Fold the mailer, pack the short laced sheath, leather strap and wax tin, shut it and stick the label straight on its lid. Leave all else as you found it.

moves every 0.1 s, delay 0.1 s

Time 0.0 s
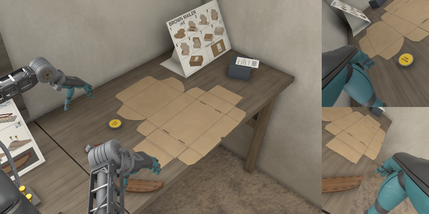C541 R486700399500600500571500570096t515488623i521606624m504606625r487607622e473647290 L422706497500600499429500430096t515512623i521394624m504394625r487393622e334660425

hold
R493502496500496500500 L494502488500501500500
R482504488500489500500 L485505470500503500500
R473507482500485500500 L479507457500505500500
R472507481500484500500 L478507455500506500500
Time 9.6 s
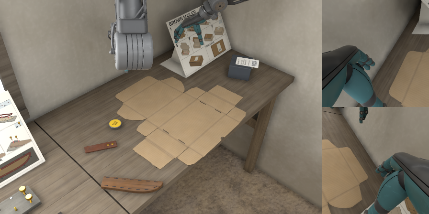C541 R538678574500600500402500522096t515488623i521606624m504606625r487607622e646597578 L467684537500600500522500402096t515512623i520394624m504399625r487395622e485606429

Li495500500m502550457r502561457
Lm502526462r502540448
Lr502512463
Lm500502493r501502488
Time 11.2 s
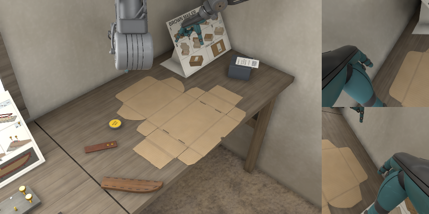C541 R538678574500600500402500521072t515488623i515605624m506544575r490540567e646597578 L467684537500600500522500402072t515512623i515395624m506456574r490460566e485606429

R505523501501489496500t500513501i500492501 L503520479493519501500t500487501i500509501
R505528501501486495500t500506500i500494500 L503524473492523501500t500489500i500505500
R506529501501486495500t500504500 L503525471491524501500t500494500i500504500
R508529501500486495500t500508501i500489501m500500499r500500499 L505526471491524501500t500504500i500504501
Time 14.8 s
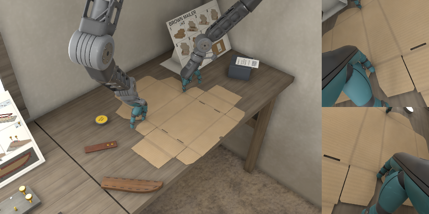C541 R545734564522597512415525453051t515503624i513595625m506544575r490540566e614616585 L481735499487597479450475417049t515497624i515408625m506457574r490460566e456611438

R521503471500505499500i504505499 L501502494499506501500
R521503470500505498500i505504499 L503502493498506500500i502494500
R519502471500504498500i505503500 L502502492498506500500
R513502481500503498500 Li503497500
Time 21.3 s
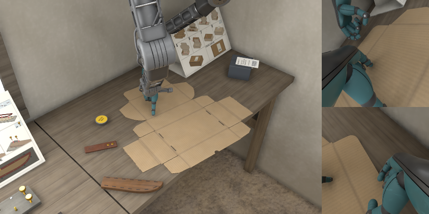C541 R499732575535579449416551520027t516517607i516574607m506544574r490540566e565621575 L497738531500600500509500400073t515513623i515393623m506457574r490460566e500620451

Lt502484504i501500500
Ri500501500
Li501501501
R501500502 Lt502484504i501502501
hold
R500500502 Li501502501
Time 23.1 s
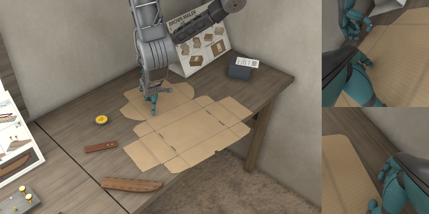C541 R496737579512598483407517533029t516517607i516577608m506544574r490540566e579626572 L497738531500600500509500400073t515513623i515393623m506457574r490460566e500620451

R500509501 Lt502484504i501507502
R500510502
R500508502
Lt502484504i502508503
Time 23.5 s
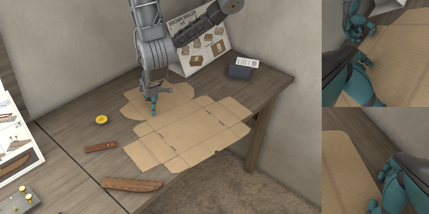C541 R495741580509599486407514533028t516517607i516575607m506544574r490540566e577626569 L497738531500600500509500400074t515514622i515393623m506457574r490460566e500620451

hold
Ri499504502 Li501508502
Lt501485504i501509502
R504502499i499505502
R505502497 Li501511503
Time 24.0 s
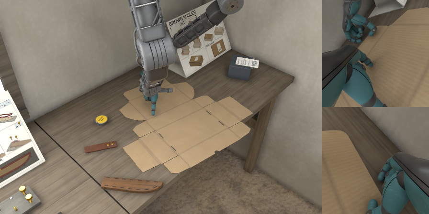C541 R495741580508599486407513533028t516517607i517575606m506544574r490540566e576626569 L497738532500600501509501400074t515514622i515393623m506457574r490460566e500620451

R507502494i499505503 Li501513504
R510502489 Li501514504
R511502487 Li501514504
hold
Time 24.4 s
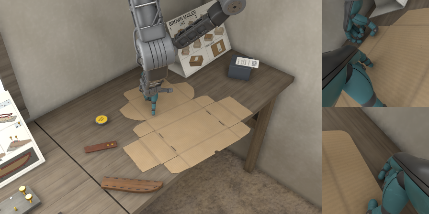C541 R496741578508599486407513534030t516517607i516579608m506544574r490540566e579627567 L497738532500600501509501400074t515515622i515395624m506457574r490460566e500620451

R505504497500500498500 Lt501483504
Ri500499502 Lt501482505
Ri500499502
R505504497499500498500i500498501
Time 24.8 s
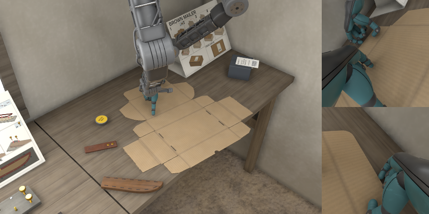C541 R497740576508599486407513534030t516517607i516580608m506544574r490540566e581627566 L497738532500600502509502400075t515516622i515396624m506457574r490460566e500620451

R506504497498500497500i500498501
R506503497496500495500i500497501 Lt501481505
R505503498492500493500
R504502499489499491500i500496501e483491519 Lt501480505
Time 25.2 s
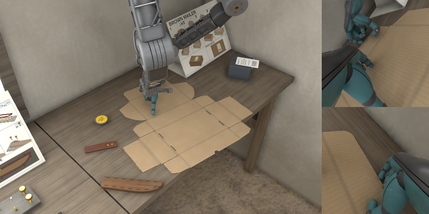C541 R497740576510598484407515534030t516517607i516580608m506544574r490540566e580627568 L497738532500600502509502400074t515515622i515396624m506457574r490460566e500620451

R504500499489499491500i500496501e483491517 Lt501479505
R505498499490500492500i500496501
R505497499491500492500 Lt501478505
R504497499492499493500i501494499
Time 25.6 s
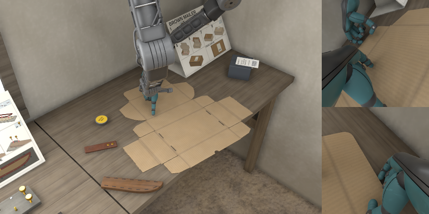C541 R497739576520593470409529530030t516517607i515580609m506544574r490540566e574624574 L497738532500600501509501400074t515515622i515395624m506457574r490460566e500620451

R504498498495499495500
R504499498i501492498
Ri501492497
hold
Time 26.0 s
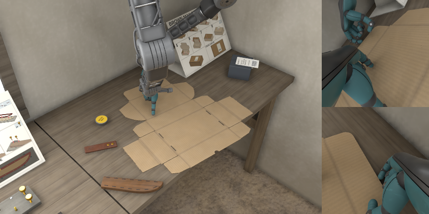C541 R497737577525590464411536528031t516517607i515581609m506544574r490540566e571623575 L497738532500600501509501400073t515514622i516395624m506457574r490460566e500620451

R504502497499500499500i501491497 Lt500480505
R504500498495500497500
R504497498491499494500i501491497
R504495498490499493500
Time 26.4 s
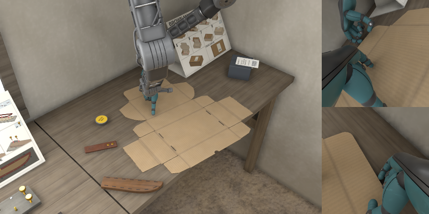C541 R497737577526588461412538527030t516517607i516579608m506544574r490540566e569622575 L497738532500600501509501400073t515514622i516395624m506457574r490460566e500620451

R504494497492499494500 Li500513503
R505493496494499495500i501492498
R502491498495500497500i500501501
R500493500497500498500i499505502
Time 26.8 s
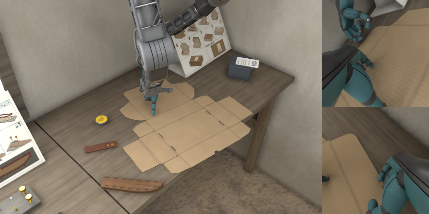C541 R499734575534581452415549521026t516517607i517571605m506544574r490540566e564620576 L497738532500600501509501400073t514514622i515395624m506457574r490460566e500620451

R501497500i499506502
hold
Lt502480505
hold
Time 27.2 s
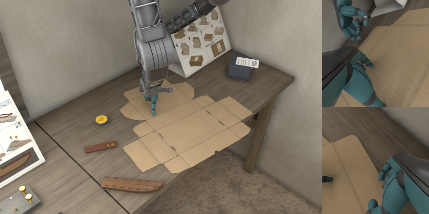C541 R499732575535579449416551520029t516517607i516577608m506544574r490540566e565620577 L497738532500600501509501400073t514514622i515395624m506457574r490460566e500620451

hold
Li501514503
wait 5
Li502514504
Lt503480505
hold
Lt502480504
hold
hold
R499503503506500504500 Lt502479504
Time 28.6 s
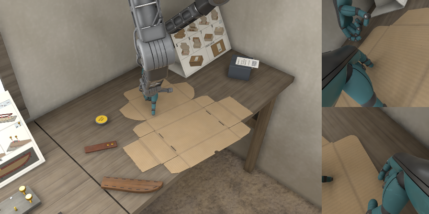C541 R499732575535579449416551520029t516517607i516577608m506544574r490540566e565620577 L497738532500600501509501400073t515514622i516395624m506457574r490460566e500620451

R498505504511500508500 Li501514503
R500505503513500509500
R499505503513500509500 Lt502478505
R499505504513500509500
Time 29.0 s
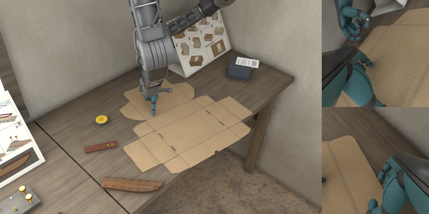C541 R498734577528588460412540526029t516517607i516577608m506544575r490540566e572622577 L497738532500600501509501400073t515514622i516395624m506457574r490460566e500620451

R499506503513501510500
R499506503514501510500
R499506503513500509500 Lt501477505
R499507503508499505500
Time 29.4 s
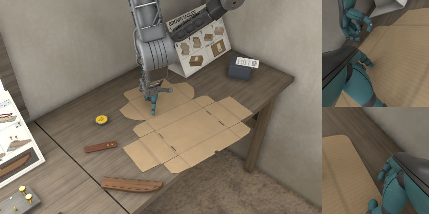C541 R496737579514597479408521533029t516517607i516577608m506544575r490540566e579625574 L497738532500600501509501400073t515514623i516395624m506457574r490460566e500620451

R500509502 Li500514504
R500510501
R501509500 Lt502478505
R502504499 Li501514503
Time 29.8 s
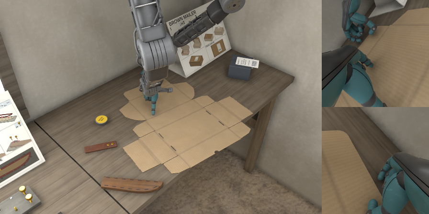C541 R496741580510598486407514533029t516517607i516577608m506544575r490540566e577626571 L497738532500600501509501400072t515513623i515395624m506457574r490460566e500620451

R504502497
R506502494
R508502491i499501502
R509502491498500498500
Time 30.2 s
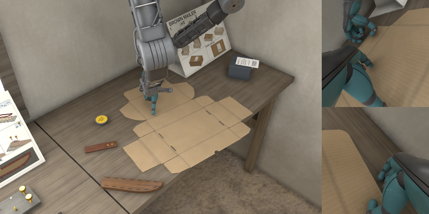C541 R496741579509599486407514533029t516517607i516577607m506544575r490540566e578626570 L497738532500600501509501400072t515513623i515395624m506457574r490460566e500620451

R508502492497500497500 Lt502479505
R506503495
R506503495498500498500i500500501
Ri500499501
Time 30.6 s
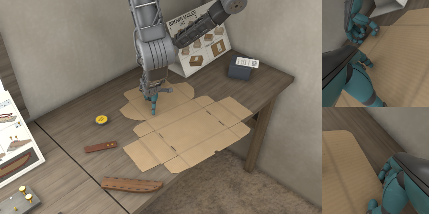C541 R498740577511598484407515533030t516517607i516579607m506544575r490540566e580626570 L497738532500600501509501400072t515513623i515395624m506457574r490460566e500620451

hold
R504504496i500497501e497499502 Lt502479504
R504503496496500496500e491495509
R504502497490500492500i500496501e483492515 Lt502479504
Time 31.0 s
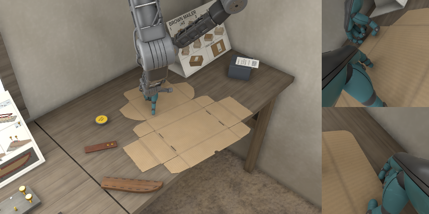C541 R498740577511598483407516534030t516517607i516580608m506544575r490540566e580626571 L497738532500600501509501400072t515513623i515395624m506457574r490460566e500620451

R504500498486499489500e476490515
R504499498485499488500e473491509
R504499497489499491500i500496501e479494503
R505501496494499495500 Lt502478505
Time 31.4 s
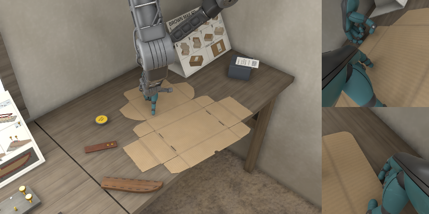C541 R497739577522592467410532530030t516517607i516579608m506544574r490540566e571622576 L497738532500600501509501400072t515513622i515395624m506457574r490460566e500620451

Ri501495500
hold
hold
Ri501494499
hold
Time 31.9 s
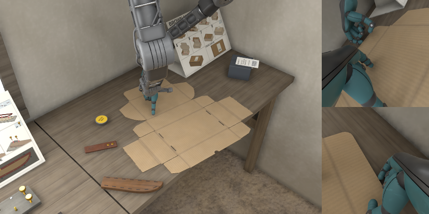C541 R497738577525590463411536528030t516517607i516579608m506544574r490540566e569621577 L497738532500600501509501400072t515513623i516396624m506457574r490460566e500620451

hold
Ri501493499
hold
Lt501478504i500513503
hold
Ri501493498
Ri501492498
hold
Lt501480504
Lt501481504
Ri501491498 Lt500482504
Lt500483504
Lt500484504
Lt500485504
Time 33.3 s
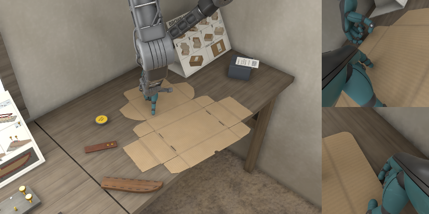C541 R497738577525590463411536528030t516517607i516578608m506544574r490540566e568621577 L497738532500600501509501400072t515514622i515396624m506457574r490460566e500620451

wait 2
Ri501490498
Ri502490498
R506502496498499498500
R505501497493499494500
R504500499488500490500 Lt501484504
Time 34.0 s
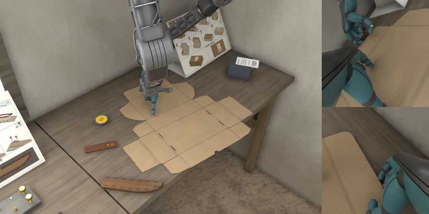C541 R497738577525589462411537528029t516517607i516578608m506544574r490540566e568621576 L497738532500600502509502400072t515514622i515397624m506457574r490460566e500620451

R504499498488500491500
R506500495493499495500
R507501494
Ri500495499 Lt501483504
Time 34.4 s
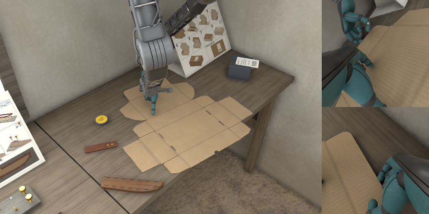C541 R497737577533581451415548522027t516517607i517574607m506544575r490540566e552616571 L497738532500600502509502400073t515514622i516396624m506457574r490460566e500620451

Ri500495499
Ri500496500
hold
Ri500497500 Lt501484504
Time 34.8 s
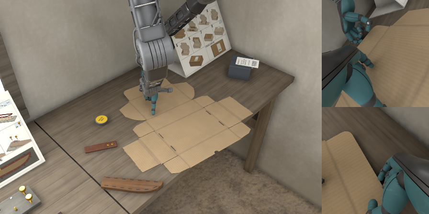C541 R497737577534580451415549522028t516517607i516575607m506544575r490540566e552616571 L497738532500600501509501400073t515514622i515396624m506457574r490460566e499620451

hold
Ri500497500 Lt501485504
Ri500498500
Lt500486504
hold
Ri500499501
Lt501486504
Lt501485504
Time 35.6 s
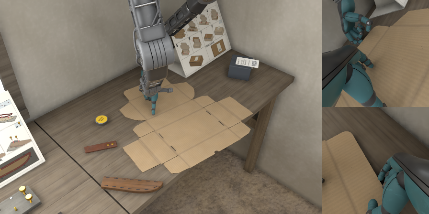C541 R497737577533581451415548522028t516517607i516575607m506544575r490540566e552616571 L497738532500600502509502400073t515514622i515397624m506457574r490460566e499620451

Ri500499501
Ri500500501
hold
Lt501484504
Ri500501500
hold
hold
Ri499502501 Lt502485504
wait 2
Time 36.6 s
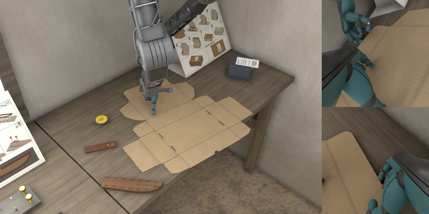C541 R497737577533581451415548522028t516517607i516576607m506544575r490540566e552617571 L497738532500600502509502400073t515514622i515397624m506457574r490460566e500620451

hold
R504500496 Lt502486504
R505499495i499503502
R505498495
R504497494 Li501512503
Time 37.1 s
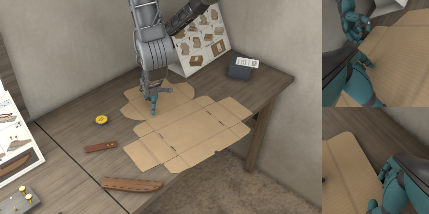C541 R498737577533581451415548522030t516517607i516579608m506544575r490540566e556618573 L497738532500600502508502400073t515514622i515397624m506457574r490460566e499620451

R504497495i500499500
R503497495i500497499
Ri501495499 Lt502485504
Ri501493498
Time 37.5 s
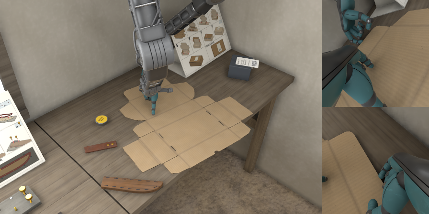C541 R499735576534580451416549522032t516517607i515583609m506544575r490540566e561619576 L497738532500600502509502400073t515515622i515397624m506457574r490460566e499620451

Ri501492498
Ri501492498
Ri501491498
hold
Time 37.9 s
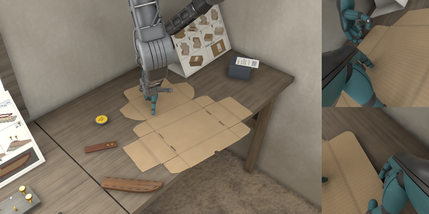C541 R498735576534580451416549522031t516517607i515581608m506544575r490540566e561619576 L497738532500600502509502400073t515514622i516397624m506457574r490460566e499620451

Ri501491499
Ri501491499
hold
Ri501491499
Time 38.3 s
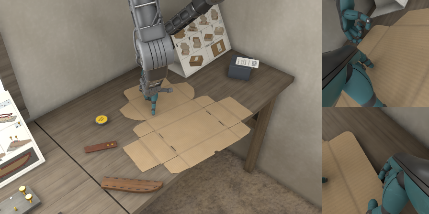C541 R498735576534580451416549522030t516517607i516579608m506544575r490540566e561619576 L497738532500600502509502400073t515514622i516397624m506457574r490460566e499620451

hold
Ri501491498 Lt501486504
hold
hold
Ri501491498
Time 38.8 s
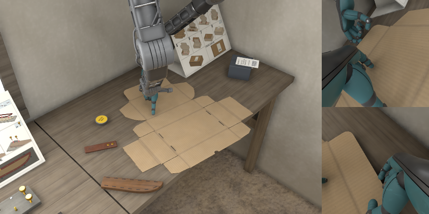C541 R498735576534580451416549522029t516517607i516578607m506544575r490540566e561619576 L497738532500600502509502400073t515515622i516397624m506457574r490460566e499620451

Lt501485504i500512503
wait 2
Lt501484504
hold
R504500496498499499500i501491499
R504499496496499498500
